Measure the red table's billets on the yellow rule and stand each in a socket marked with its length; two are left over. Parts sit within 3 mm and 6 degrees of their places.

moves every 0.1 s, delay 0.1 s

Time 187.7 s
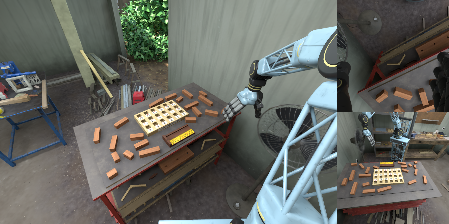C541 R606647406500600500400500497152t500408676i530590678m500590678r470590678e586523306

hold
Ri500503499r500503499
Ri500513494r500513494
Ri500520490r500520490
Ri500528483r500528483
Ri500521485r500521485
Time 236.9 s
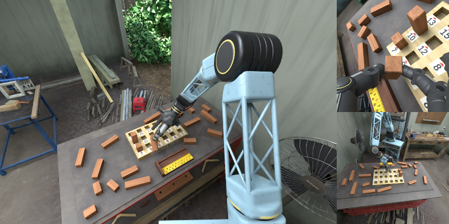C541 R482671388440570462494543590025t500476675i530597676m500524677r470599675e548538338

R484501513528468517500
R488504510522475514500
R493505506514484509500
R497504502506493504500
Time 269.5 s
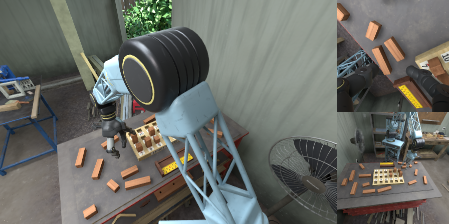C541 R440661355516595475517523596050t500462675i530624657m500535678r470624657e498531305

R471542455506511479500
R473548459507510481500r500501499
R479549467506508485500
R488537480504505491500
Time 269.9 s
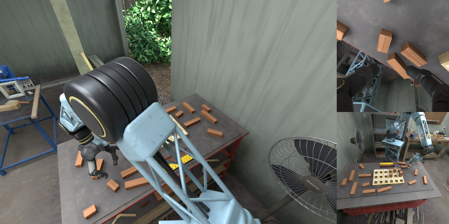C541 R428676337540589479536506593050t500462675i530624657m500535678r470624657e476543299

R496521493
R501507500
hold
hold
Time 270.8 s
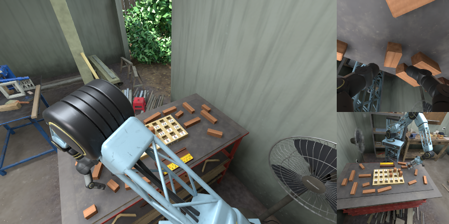C541 R426688332546587480540500591050t500462675i530624657m500535678r470625657e467551298

R501520500t500511500m500490500
R501519500t500511500m500490500
R501514500t500506499i500498502m500490498r500498502
R500507500t500515495i500493506m500475491r500493506
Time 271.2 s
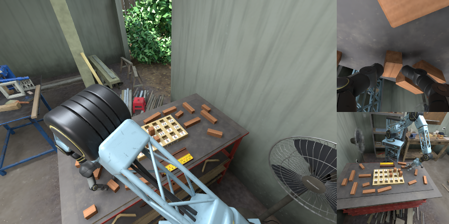C541 R426695332546586479541500591030t500472675i530624657m500525678r470625657e464555299

Rt500526489i500493506m500461480r500493506
Rt500529487i500492506m500458477r500492506
Rt500530487i500492506m500457477r500492506
Ri500492506r500492506
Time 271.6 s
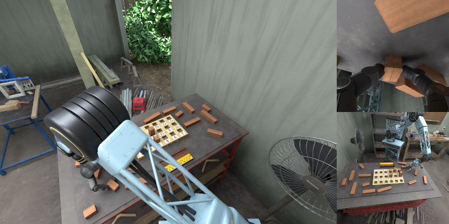C541 R426697332546587480541500591025t500474675i530617663m500523677r470618663e463556300

Ri500492505r500492505
R500499500i500492505r500492505
R500493500i500492505r500492505
R501484500i500492505r500492505
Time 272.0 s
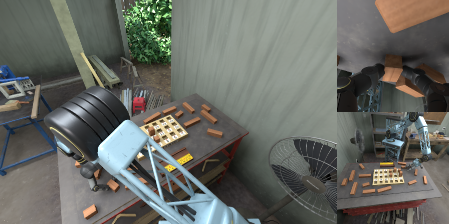C541 R426697332546587480541500591025t500474675i530607670m500523677r470608669e463556300

R503469500500501500500r500492505
R507460502502505501500
R522467509506516504500
R540482516509528506500
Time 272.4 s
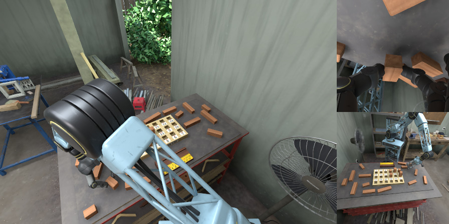C541 R427686332545587479544499590025t500474675i530600675m500523677r470599675e469549297

R556493523511540508500r500501499
R563497526511547509500
R568498527508551508500
R569499528504552508500r500498501
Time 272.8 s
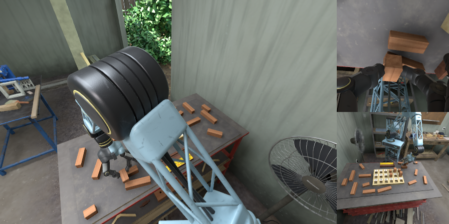C541 R447682341523594475583495556025t500474675i530599675m500523677r470598675e486534297

R568500528500552507500
R567500527497551507500
R564500526493548506500e535494521
R560500524490545506500
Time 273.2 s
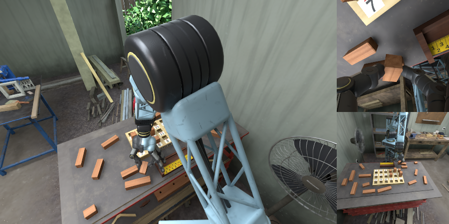C541 R474682352492595471599504484025t500474675i530599675m500523677r470597676e505526303

R555502523488541505500
R550505521487536504500
R536515515489525503500
R518526507494513501500
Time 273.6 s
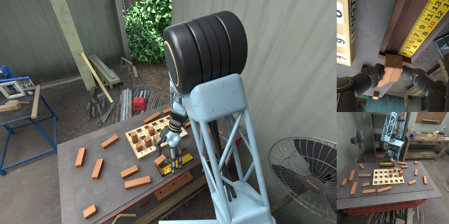C541 R496682362466589469572503430025t500474675i530599675m500523677r470596676e517527314

R506527502498504500500
R501520500
R500510500
hold
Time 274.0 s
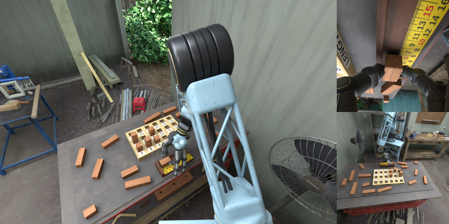C541 R501692363461586468563499422025t500474675i530599675m500523677r470596676e517534324

R500500500
hold
Rt500526489m500461481
R497500499t500512496m500481493
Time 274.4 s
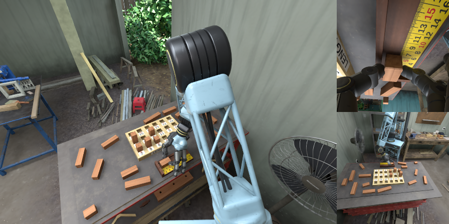C541 R501693363461587468563500422025t500474675i530599675m500523677r470596676e516534325

R494500499500501500500t500499500m500499500
R494500499m500501500
R497500500
R499500500t500500499
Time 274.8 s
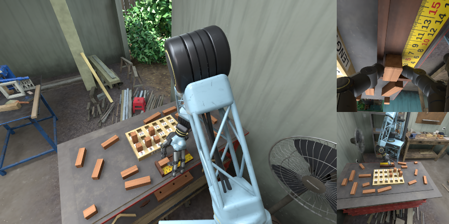C541 R499693363461587469562500422030t500472675i530599675m500525678r470596676e516534325

Rt500499500m500500499
R500500500499500502500t500497500m500502500
R501501501498500504500m500502500
R504502502494500508500
R505502503490501513500i500510494m500502500r500512494
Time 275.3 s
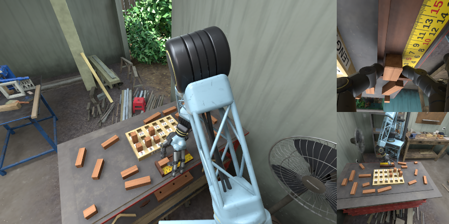C541 R499693363459585467562500422033t500470675i530599675m500527677r470596676e517535326

R505502503490501513500i500515491r500517490
R504502503493501510500t500499501i500515490m500502501r500515491
R501500500496500506500i500512491r500510493
Rt500499501r500510492
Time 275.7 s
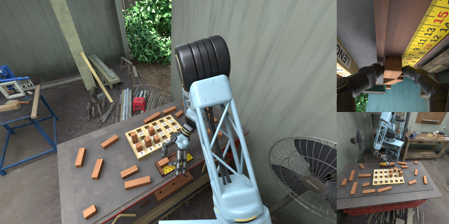C541 R500694364447574458562500421036t500469675i530614666m500529677r470611668e522542337

hold
R500500500i500506495r500507494
Rt500501500i500510492m500499500r500506495
Rt500505500m500496500
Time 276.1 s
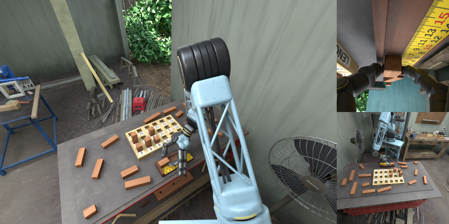C541 R500694364445572457562500421038t500468676i530615665m500530678r470621660e523543339

R500500499499500501500m500495500
Rt500505500m500495500
Rt500505500m500495500
Rt500508497i500501499m500488496r500499501
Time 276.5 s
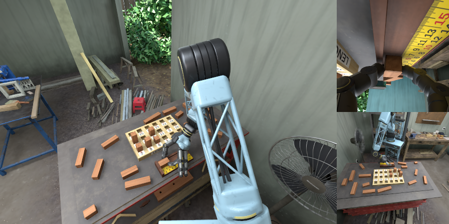C541 R500694364444571456562500421030t500472676i530622659m500526678r470625657e523544339

Rt500519493i500498502m500471488r500495504
Rt500528487i500494505m500458478r500492507
Rt500526488i500492507m500460479r500492506
R500495500t500527489i500491506m500460480r500492506
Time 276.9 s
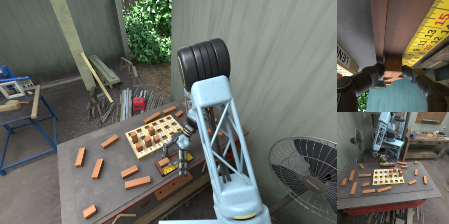C541 R500694364444571456562500421026t500475675i530619662m500523678r470621661e523544339

R501489501i500493505r500492506
R503471505505495503500t500527489i500493504m500459479r500492505
R505453511510488508500i500492505r500492505e512474474
R507446518518479514500i500493504r500492505
